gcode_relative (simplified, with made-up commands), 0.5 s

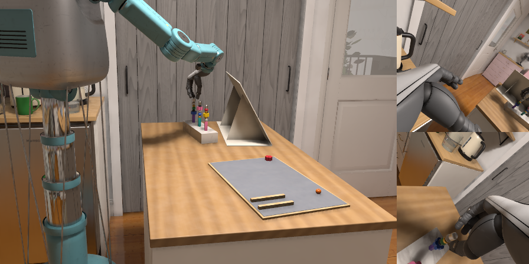R 446 -410 174, 1 0 -100, 52 85 0, 22, tips 15 28 125, 24 65 125, 6 66 125. L 326 252 299, -8 -92 -37, -99 4 12, 96, tips 15 12 123, 21 -106 124, 4 -106 125. Base. Camera -1132 -957 463, 91 31 -27, 32 -95 2

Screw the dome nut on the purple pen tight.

T1 G91 G1 X-0.1 Y0.1 Z-16.3 A0.0 B0.0 C0.0 S22.4
